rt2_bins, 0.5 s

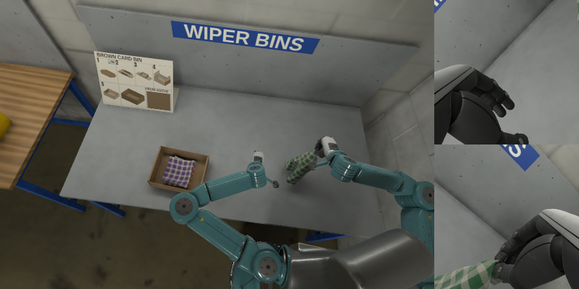R 530 51 1127, 21 0 -98, 98 -1 21, 0, tips 15 42 122, 20 56 125, 5 57 124. L 464 281 1000, 9 -1 -100, -100 2 -9, 37, tips 15 -21 124, 21 -73 125, 4 -73 125. Base. Camera 46 424 1978, 44 5 -90, 19 -98 5

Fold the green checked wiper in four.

0 128 127 126 129 129 128 255 128 128 128 128 128 128 128 128 128 128 127 128 128 128 128 157 128 128 128 128 128 128 128 128 128 128 128 128
